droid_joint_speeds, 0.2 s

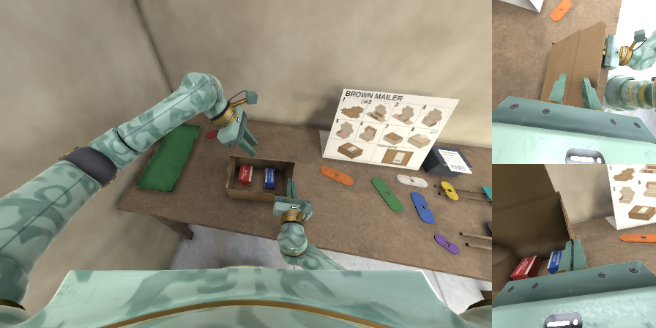R joints -4 24 -48 109 -61 -70 113, 408 -160 115, 99 -14 -8, -14 -99 0, 2. L joints 64 21 -60 95 111 -95 -6, 457 -21 249, -8 -57 -82, -99 14 0, 30. Torso joints 382. Base. Head 0 54. Camera 124 -1 628, 58 0 -81, 0 -100 0

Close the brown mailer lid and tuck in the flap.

[0.00, 0.01, 0.00, 0.00, 0.00, 0.00, 0.01, 1.00, 0.01, -0.03, -0.03, -0.02, 0.01, -0.01, 0.03, 0.73, 0.000, 0.000, 0.000, 0.00, 0.00, 0.00]
